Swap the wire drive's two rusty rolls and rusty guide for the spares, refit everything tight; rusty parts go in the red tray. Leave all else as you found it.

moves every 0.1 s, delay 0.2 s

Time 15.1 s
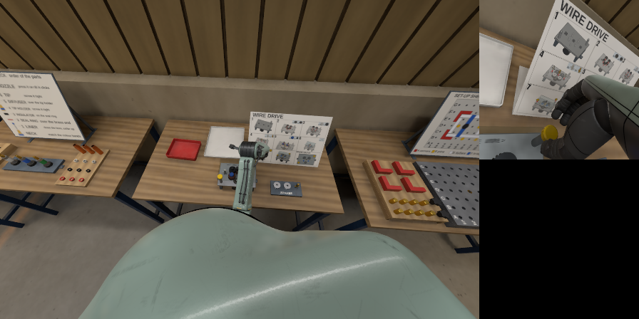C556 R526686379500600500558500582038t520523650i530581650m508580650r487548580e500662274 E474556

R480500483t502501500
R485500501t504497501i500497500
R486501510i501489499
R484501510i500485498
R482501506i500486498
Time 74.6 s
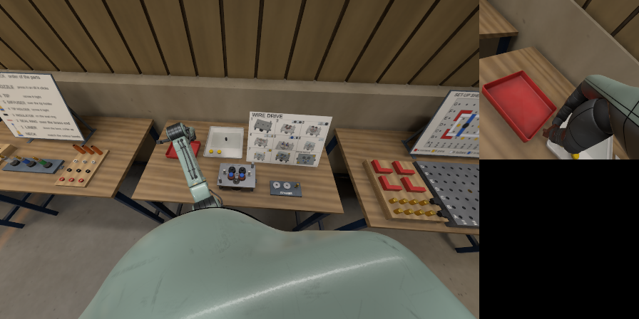C556 R427680400501600499487501599000t520545648i522567650m508554576r487552567e471649297 E474556

R459510520501497501500
R464510518501497501500
R470510515501497501500
R473511514
R479513512501498501500
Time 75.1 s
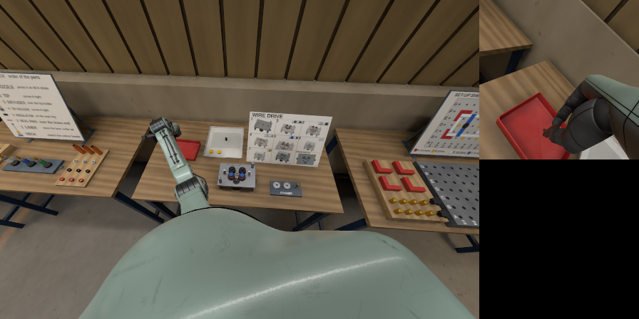C556 R403685411501600499480501598000t520545648i522567650m508554576r487552567e458635310 E474556

R485514509501498501500
R491512505t503510497
R497505503501499501500
hold
hold
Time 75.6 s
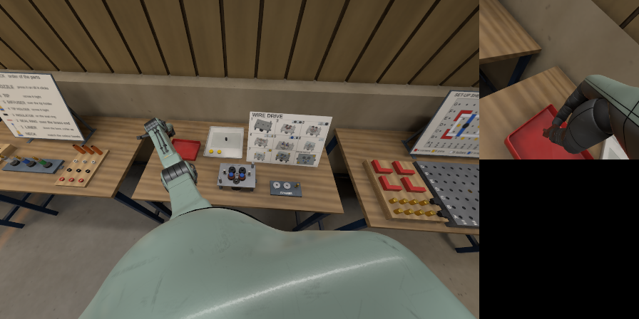C556 R392691417501600499477501597000t520545648i522567650m508554576r487552567e450622317 E474556

hold
R500503500
R500510500e500510499
R500518500e501520499
R500523500e500524499
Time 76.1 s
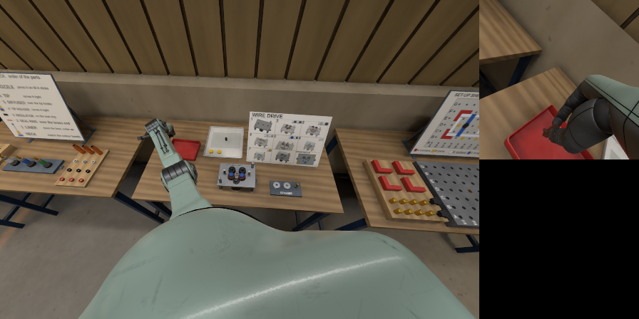C556 R392692417500600500476500597000t520545648i522567650m508554576r487552567e450623317 E474556

R500524500e500522500
R500523500e500521500
R500518500e501522499
R500509500e501516499
hold
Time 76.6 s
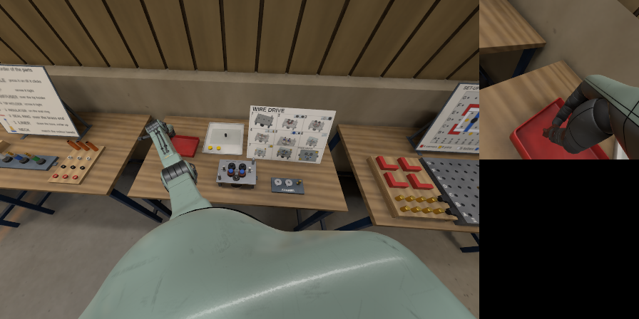C556 R392693417500600500476500597000t520545648i522567650m508554576r487552567e450624317 E474556

hold
hold
hold
hold
R500504500
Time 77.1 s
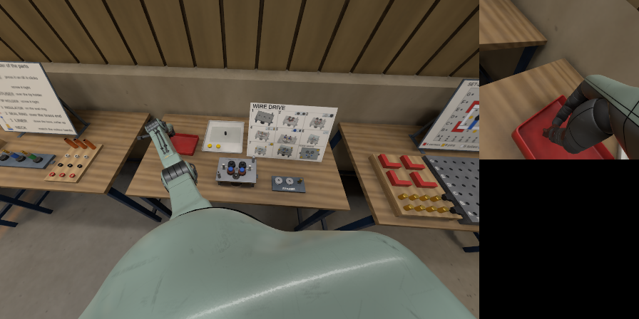C556 R392692417500600500476500597000t520545648i522567650m508554576r487552567e450623317 E474556

R500507500
R500508500
R500507501
R500505500
hold
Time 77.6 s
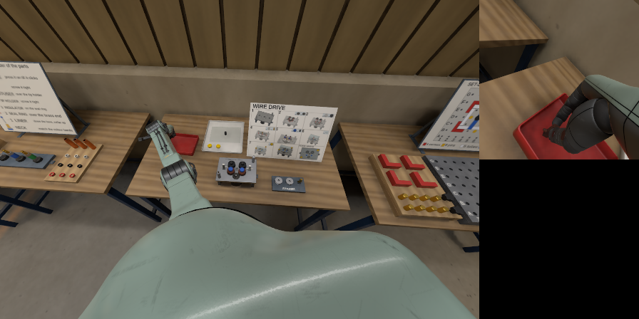C556 R392695417500600500476500597000t520545648i522567650m508554576r487552567e450622318 E474556

hold
hold
Rt502507498i500493497
Rt501502499i500498499
Rt500499500i500501500
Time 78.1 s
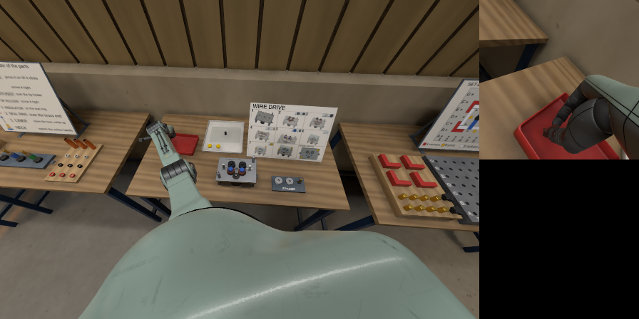C556 R392695417500600500476500597000t520545648i522567650m508554576r487552567e450622318 E474556

hold
Rt500499500i500501500
Ri500501500
Rt500497500i500503500
Rt500494500i499506500m500499503r500498503
Rt500495500m500498505r500497507
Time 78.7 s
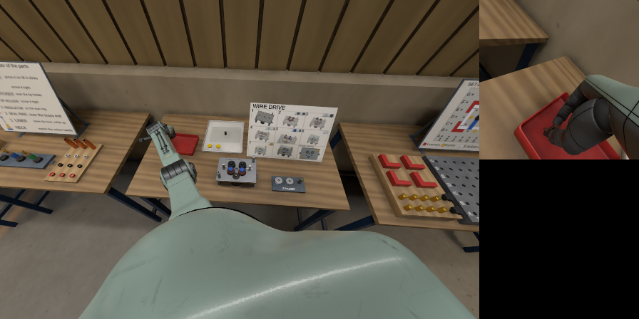C556 R392696417500600500476500597000t520543648i522569650m508554576r487552567e450622318 E474556

Rm500499509r500497508
Rr500498507
Rm500501505r500500505
Rm500500503r500500504
Rm500500503
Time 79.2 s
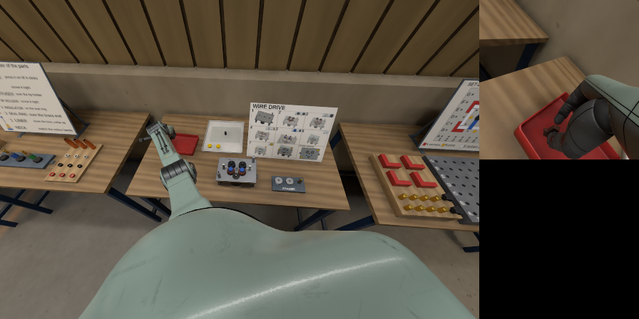C556 R392695417500600500476500597007t520538648i521575650m508552585r487548576e450622318 E474556

hold
Rm500500502
R500495500e500495499
R500487500e500487499
R500479500e501482499
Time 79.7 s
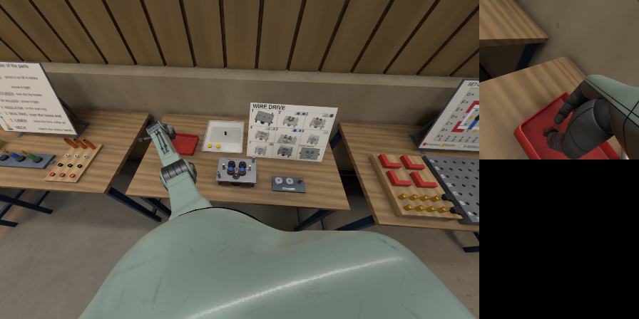C556 R392695417500600500476500597007t520538648i521575650m508552589r487548580e450622318 E474556

R501475500e501482498
R501477500e501482499
R500481500e500481500
R499485500e499480500
R499491500e499482501
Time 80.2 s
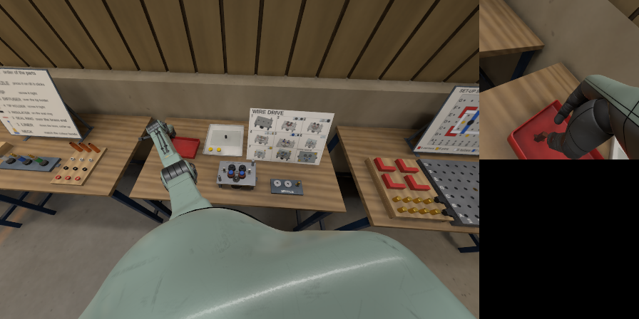C556 R393694417500600500476500597007t520538648i521575650m508552589r487548580e450623318 E474556

R500497500e500491500
Re500499499
hold
hold
R506492497500504500500t500498500i500502500
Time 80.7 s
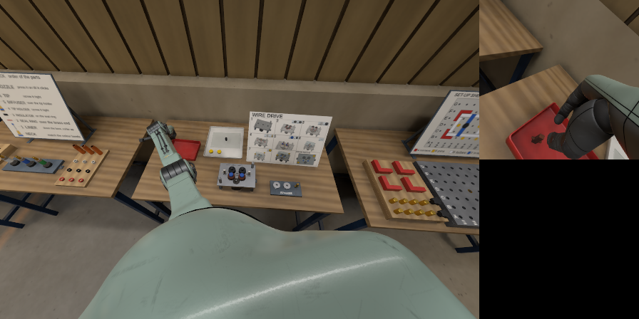C556 R392695417500600500476500597007t520538648i521575650m508552589r487548580e450621318 E474556

R513485492500507500500t500494500i499505500
R520484488500509500500
R525486486500510500500
R527488484500511500500
R532489481500512499500
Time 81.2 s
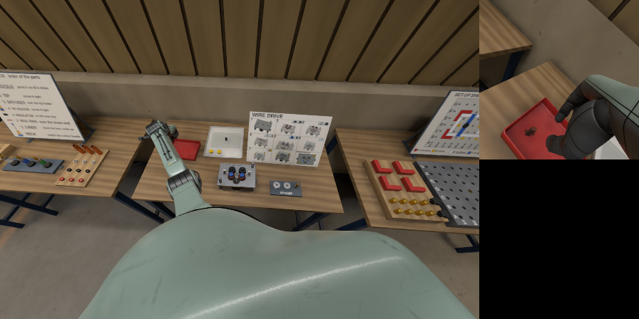C556 R399690413499600500487500599014t520533648i520580650m508552590r487548580e453630313 E474556

R538489478499514499500
R543489476499516499500
R546490474499517499500
R548492473499518499500
R548492473499518499500
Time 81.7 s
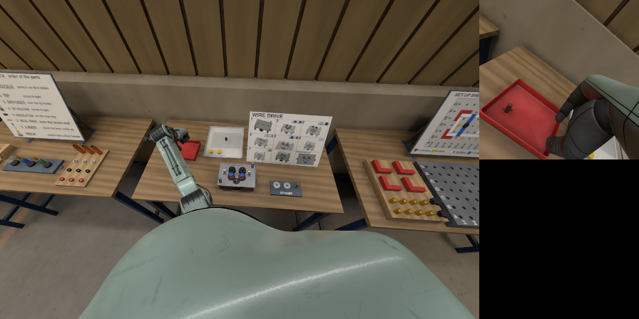C556 R419683402499600501513499599015t520532648i520580650m508552590r487548580e463644300 E474556

R548493473499518499500
R548494473499518499500
R548495473498518499500
R548495473498517499500
R548496473499517499500
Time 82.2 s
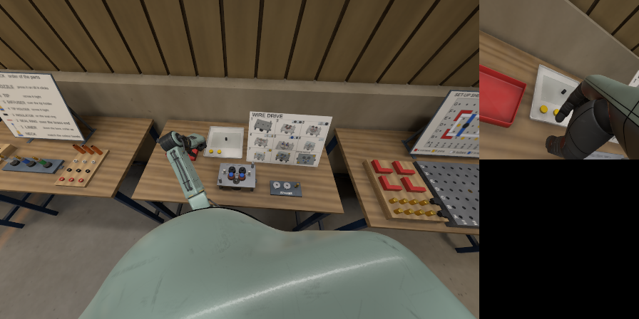C556 R445679386499600501545499589015t520532648i520580650m508552590r487548580e473655288 E474556

R548498472499518499500
R548499472499518499500
R548500472499518499500
R548503473499518499500
R546506474499517499500
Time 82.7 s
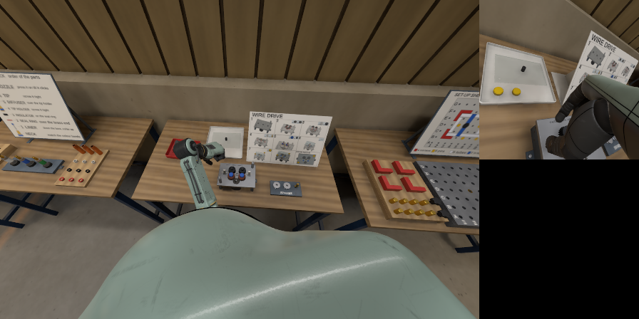C556 R471678371499600501572500570015t520532648i520580650m508552590r487548580e482660277 E474556

R537510479499514499500
R524513487499511499500
R512510493499507499500
R504505497
R501501500
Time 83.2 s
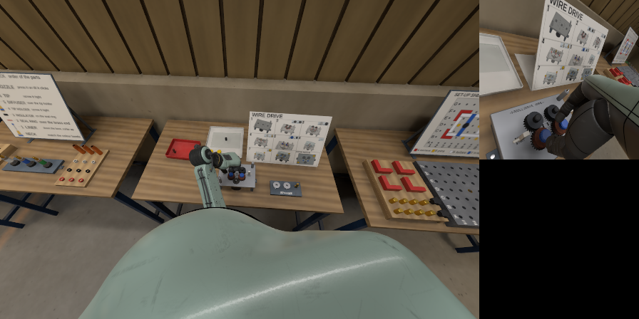C556 R490683360499600501588501548015t520532648i520580650m508552590r487548580e489664268 E474556

hold
hold
R500505500500505500500
R500512500500513500500
R500517500500515499500
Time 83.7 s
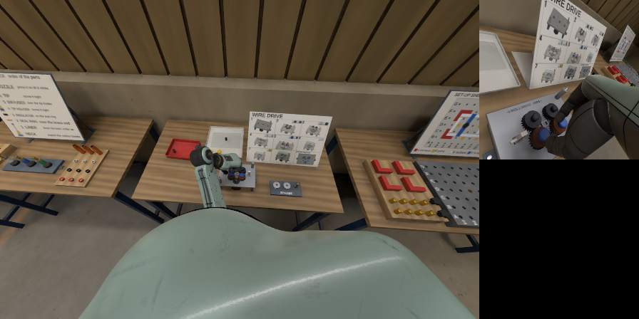C556 R490683360500600500588500547015t520532648i520580650m508552590r487548580e489664268 E474556

R500520500500513499500
R500518500500509500500
R500514500500505500500
R500509500
hold
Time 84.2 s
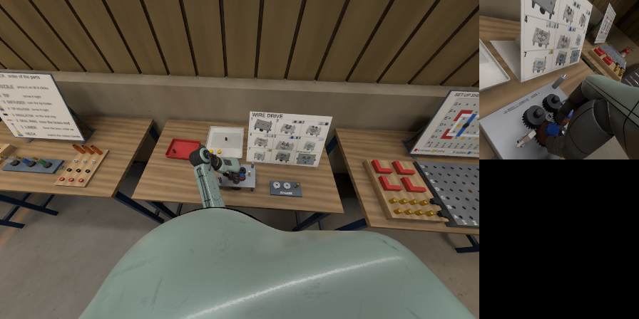C556 R490693360500600500596500526015t520532648i520580650m508552590r487548580e488663270 E474556

hold
Rt500499500
Rt500503500i500497500
Ri501496500
Ri501495500
Rt499503500i500495500
Ri499500500
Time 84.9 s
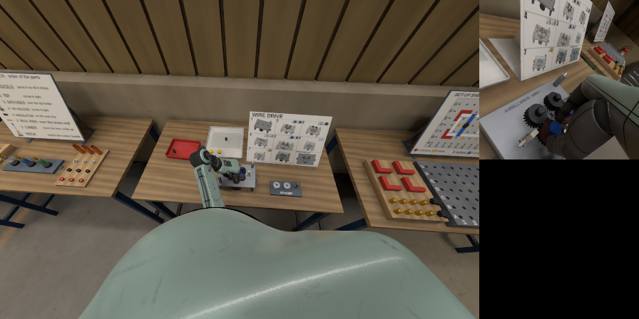C556 R490694360500600500597500526012t520534648i521578650m508552590r487548580e488663270 E474556

Rt500503501
Rt501507498i502490497m500500499
Rt503522493i505474491m500500497r500500497
Rt504535484i507461482m500500496r500500496
Rt505538483i507460480m500500496
R499499501500497501500t505538483i507460480m500500496r500500497
R499499502500492501500i507460480m500500496r500500497
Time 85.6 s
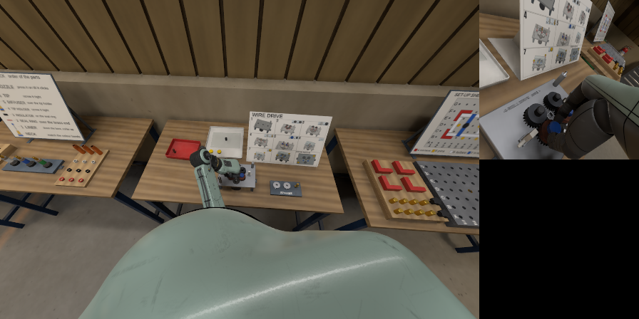C556 R490694359500600500597500526006t520538648i522574650m508553587r487548577e488663270 E474556

R499499501500488500500m500500496r500500497
R499499501500485500500m500500496r500501497
R499500501501483501500m500500496r500501497
R499500502501480501500
R499499501500478500500t502537483m500501497r500501497
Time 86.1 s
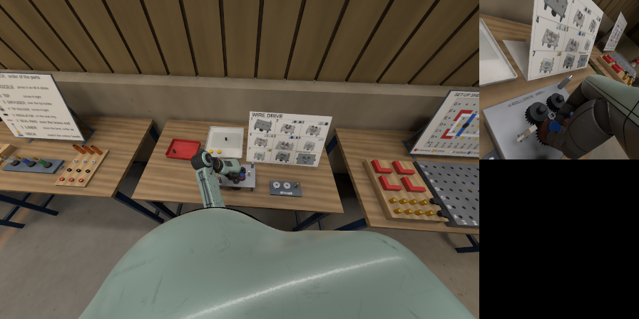C556 R490694360500600499590500544006t522538648i521574650m508553580r487549572e490664264 E474556

R499499501501476500500
R499500502501472500500
R499500502501469501500t498537483r500502499
R498500501501468501500
R498500501501468501500
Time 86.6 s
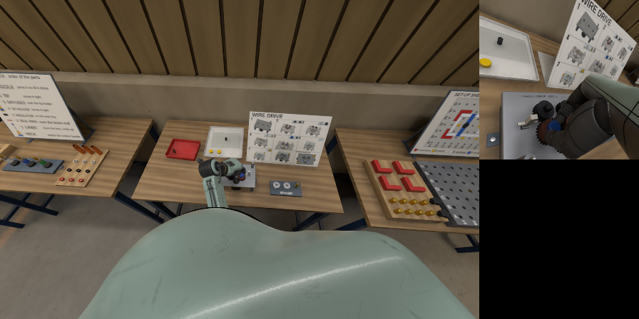C556 R490694360501600499566500575006t524539648i521574650m508554576r487550568e493666256 E474556

R499499501500468500500
R500499500500478500500
R500499500501491501500
Ri508460480m500500499
Rt503530488i506466485r499500499
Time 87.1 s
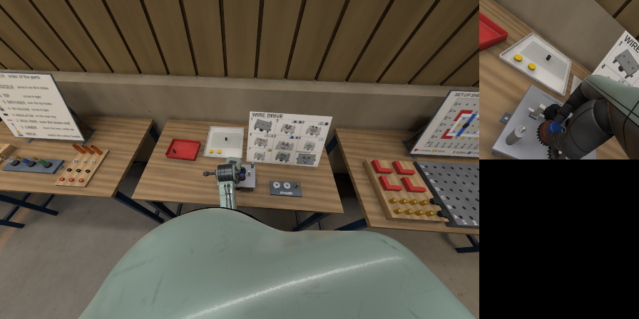C556 R490694360500600500517500598006t519539648i521574650m508554576r487552568e495666249 E474556

Rt502522492i504474490m500501498r499501498
Rt501510497i501488496m500500499r500500499
Rt501500500i501500500m500500501r501500501
Ri500501500
Rt501500500
